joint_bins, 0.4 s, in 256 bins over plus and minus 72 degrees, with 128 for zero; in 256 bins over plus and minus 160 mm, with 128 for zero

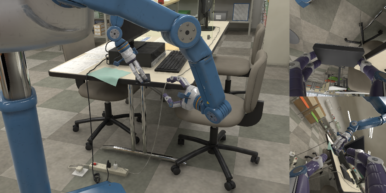R joints 71 7 49 71 -105 -136, 456 -66 119, -29 95 8, 42 5 91, 46, tips 0 -34 146, 12 29 147, -12 29 147. L joints 112 7 127 -23 44 -98, 450 182 98, 45 -26 -86, 39 92 -8, 90, tips 0 55 145, 12 -55 147, -12 -48 147. Torso joints 765. Camera -72 -1009 549, 37 84 -39, 91 -42 -3

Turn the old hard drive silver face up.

133 112 129 113 140 104 69 128 134 128 128 131 128 128 131 128 125 118 135 101 137 120 151 128 127 127 128 128 128 128 129 128 128
